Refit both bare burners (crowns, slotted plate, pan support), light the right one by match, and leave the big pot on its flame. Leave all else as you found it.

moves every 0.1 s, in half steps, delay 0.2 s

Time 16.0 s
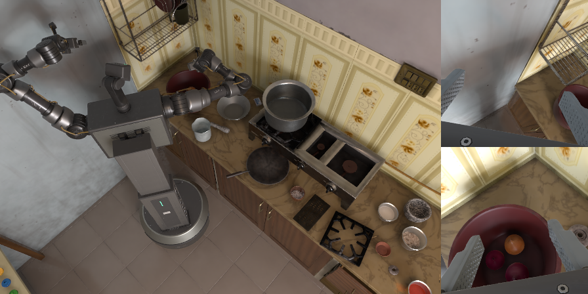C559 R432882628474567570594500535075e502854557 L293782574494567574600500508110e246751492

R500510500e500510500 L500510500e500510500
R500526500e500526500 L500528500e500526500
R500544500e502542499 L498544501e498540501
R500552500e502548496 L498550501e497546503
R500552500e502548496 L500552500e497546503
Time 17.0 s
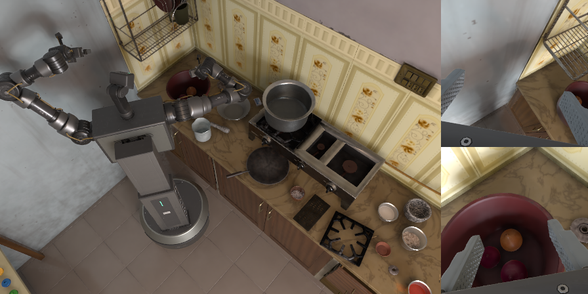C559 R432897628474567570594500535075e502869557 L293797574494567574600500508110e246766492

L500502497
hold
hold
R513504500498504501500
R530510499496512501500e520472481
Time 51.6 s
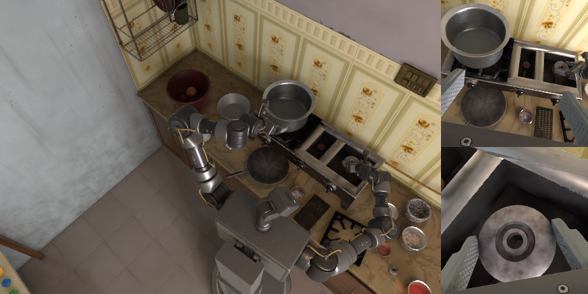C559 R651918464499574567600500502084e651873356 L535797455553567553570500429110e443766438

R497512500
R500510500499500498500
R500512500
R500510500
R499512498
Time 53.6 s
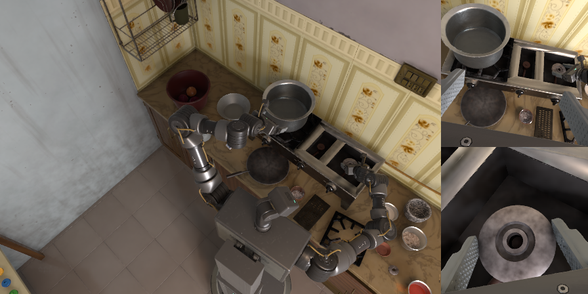C559 R651926465499574568600499502084e650877356 L535797455553567553570500429110e443766438

hold
R500502497498500501500
R499506496497500503500
R499510496
R500498500500500500500
R500500497498500501500
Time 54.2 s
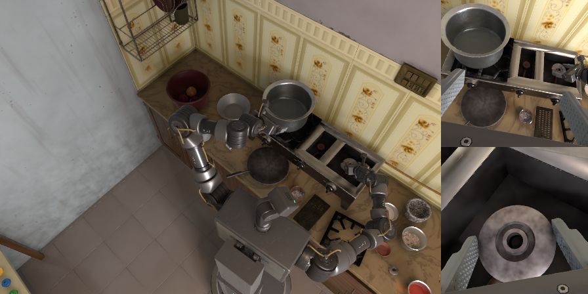C559 R651926464499574567600500501084e650877356 L535797455553566553570500429110e443766438

hold
hold
hold
hold
R500500500499500498500
R501502502
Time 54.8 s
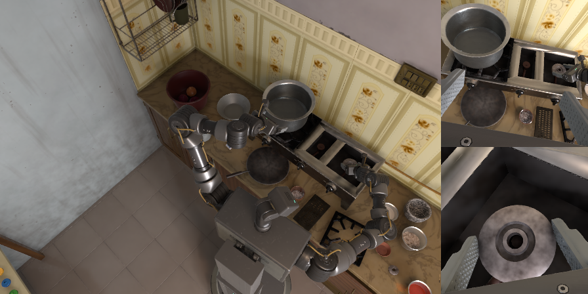C559 R651926464499574567600501501084e650877356 L535797455553567553570500429110e443766438

R502506506499498498500
R499506506
R495504504
R494498499
R493496498
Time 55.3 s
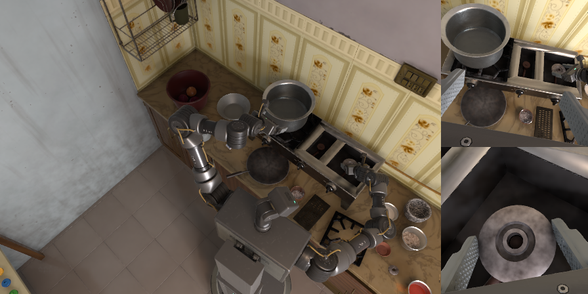C559 R651927465499575566600500502084e649877357 L535797455553567553570500429110e443766438

R495496497
R496496495
R498496494
R499496496
R502496496
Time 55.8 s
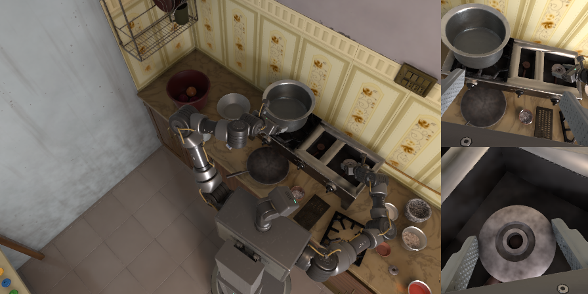C559 R651927464499575566600499502084e650877356 L535797455553567552570500429110e443766438

R503496497
R503496500
R501498502
R498498504
hold
R496498501
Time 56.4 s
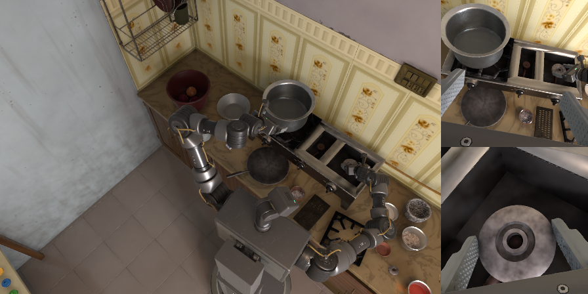C559 R652927464499575566600500502084e649877357 L535797455553567553570500429110e443766438

R496498498
R497498497
hold
hold
hold
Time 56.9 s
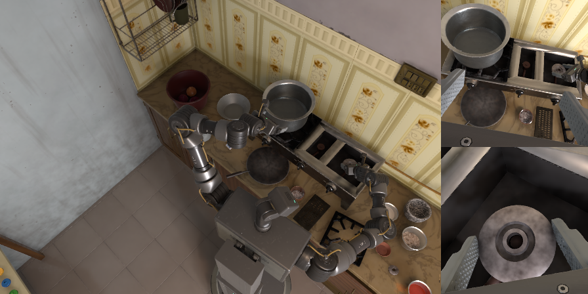C559 R651927464499575566600500502084e650877357 L535797455553567553570500429110e443766438

hold
R497498500
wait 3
R497500500501500502500
R496502501
R497506500501500502500
hold
hold
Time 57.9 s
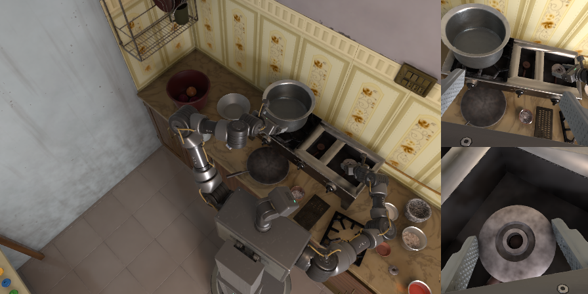C559 R651927464499575567600500502084e649877357 L535797455553567553570500429110e443766438

R497498500
R497498500500500500500
hold
hold
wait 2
R496500501500500500513
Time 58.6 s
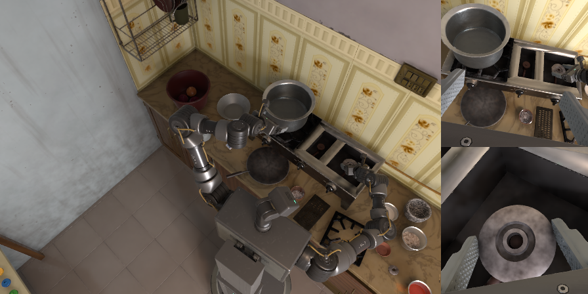C559 R651927464499574567600500502084e650878356 L535797455553567553570500429110e443766438

hold
hold
hold
R502496499
R502480499
R501462494
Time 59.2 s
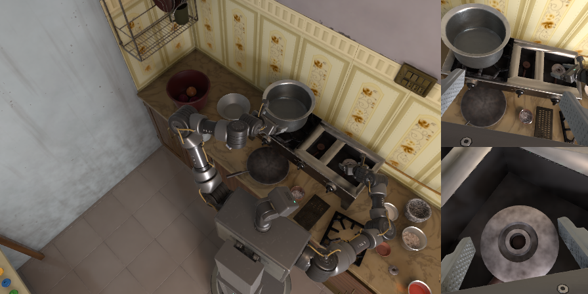C559 R650927465499574567600500502097e649878357 L535797455553567553570500429110e443766438

R500444484
R500432469
R502430452
R501436445
R502452455
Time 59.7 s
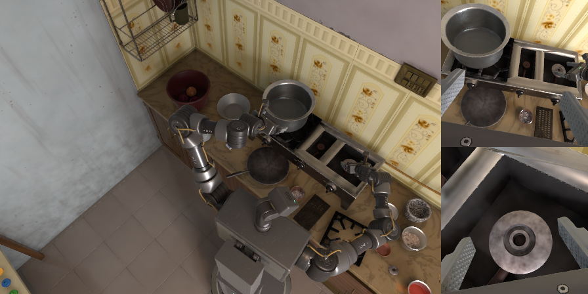C559 R651915460499574567600500502097e654871352 L535797455553567553570500429110e443766438

R502470470
R500486487
hold
hold
hold
